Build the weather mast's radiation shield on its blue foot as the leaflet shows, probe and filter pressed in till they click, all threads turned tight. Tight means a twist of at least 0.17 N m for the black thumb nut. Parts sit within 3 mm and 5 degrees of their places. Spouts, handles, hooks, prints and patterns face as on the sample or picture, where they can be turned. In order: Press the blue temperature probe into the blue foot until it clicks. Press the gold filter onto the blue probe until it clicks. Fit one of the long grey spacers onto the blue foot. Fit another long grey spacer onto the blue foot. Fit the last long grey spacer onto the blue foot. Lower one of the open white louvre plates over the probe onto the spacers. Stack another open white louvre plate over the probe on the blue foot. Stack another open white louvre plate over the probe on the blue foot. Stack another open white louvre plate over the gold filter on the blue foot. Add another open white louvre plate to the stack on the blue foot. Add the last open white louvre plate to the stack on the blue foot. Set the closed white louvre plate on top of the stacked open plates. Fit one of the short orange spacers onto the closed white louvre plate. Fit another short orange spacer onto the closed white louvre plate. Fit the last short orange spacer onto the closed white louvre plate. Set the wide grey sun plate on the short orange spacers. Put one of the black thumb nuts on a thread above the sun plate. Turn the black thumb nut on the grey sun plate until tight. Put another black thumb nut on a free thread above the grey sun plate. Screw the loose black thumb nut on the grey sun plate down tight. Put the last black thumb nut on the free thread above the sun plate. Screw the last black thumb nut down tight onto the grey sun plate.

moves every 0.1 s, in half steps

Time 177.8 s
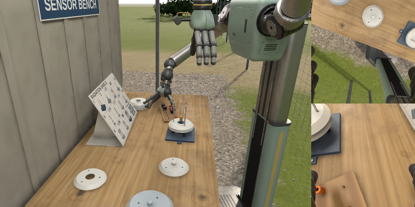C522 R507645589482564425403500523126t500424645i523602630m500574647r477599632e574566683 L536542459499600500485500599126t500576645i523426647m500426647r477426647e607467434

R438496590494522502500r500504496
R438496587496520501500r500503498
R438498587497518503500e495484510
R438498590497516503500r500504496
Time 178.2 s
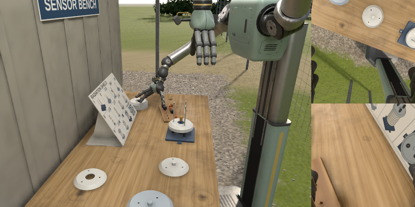C522 R493646609471561427407500537126t500424645i523602629m500574647r477601631e575562686 L536542459499600500485500599126t500576645i523426647m500426647r477426647e607467434

R438496590r500502498 L503498500
R438496590498504501500
R439496585
R441500581
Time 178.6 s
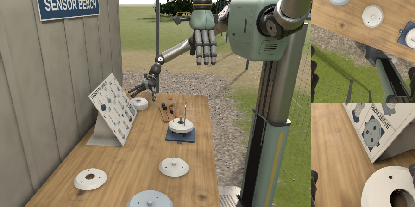C522 R478645628468560427408500540126t500424645i523602629m500574647r477602629e569560684 L536542459499600500485500599126t500576645i523426647m500426647r477426647e607467434

R449500572
R458500558
R473502542
R484504524
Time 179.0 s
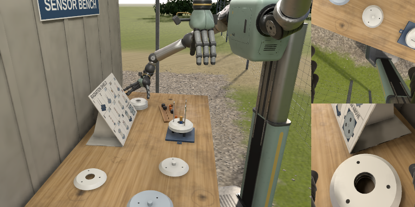C522 R470646640468560427408500540126t500424645i523602629m500574647r477602629e558559677 L536542459499600500485500599126t500576645i523426647m500426647r477426647e607467434

R495502510
hold
hold
hold
hold
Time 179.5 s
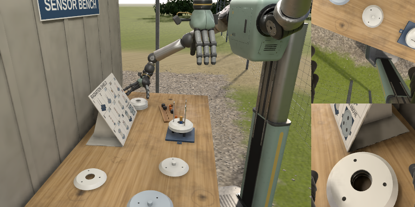C522 R469646641468560427408500540126t500424645i523602629m500574647r477602629e556559676 L536542459499600500485500599126t500576645i523426647m500426647r477426647e607467434

hold
hold
R505496496
hold
hold
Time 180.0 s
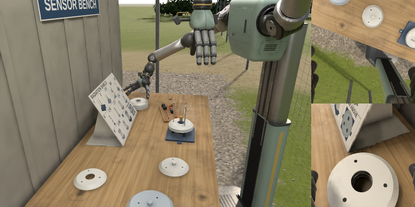C522 R469646640468560427408500540126t500424645i523602629m500574647r477602629e556559676 L536542459499600500485500599126t500576645i523426647m500426647r477426647e607467434

hold
hold
R503508497
R505518496
R506528495
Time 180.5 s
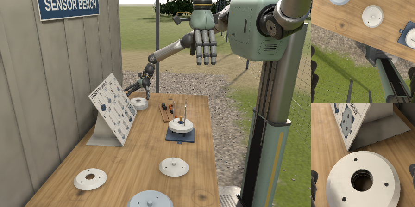C522 R470648640468560427408500540126t500424645i523602629m500574647r477602629e555560675 L536542459499600500485500599126t500576645i523426647m500426647r477426647e607467434

R507534496
R507534496
R503530497
R502522499
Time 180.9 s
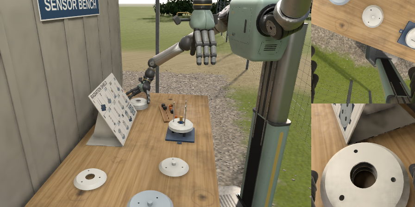C522 R470656639468560427408500540126t500424645i523602629m500574647r477602629e552563668 L536542459499600500485500599126t500576645i523426647m500426647r477426647e607467434

R503512500
R504504499
hold
hold
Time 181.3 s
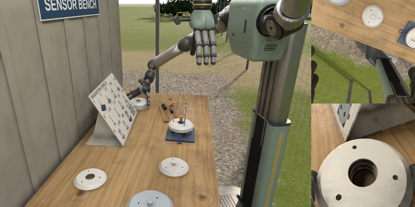C522 R470658639468560427408500540126t500424645i523602629m500574647r477602629e550564666 L536542459499600500485500599126t500576645i523426647m500426647r477426647e607467434

hold
R502496499t500502500m500499500
Rt500505500m500495500
Rt500505500
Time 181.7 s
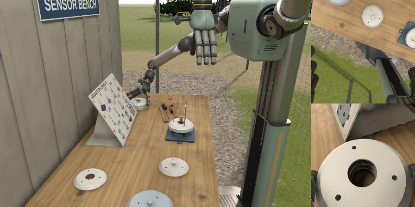C522 R470658639468560427408500540125t500427645i523602629m500570647r477602629e550564666 L536542459499600500485500599126t500576645i523426647m500426647r477426647e607467434

Rt500505500
Rt500503501m500495501
Rt500512504i500496504m500479505r500495504
R503494500t500521505i500494505m500464505r500494505
R503490500t500525505i500494505m500460504r500494505
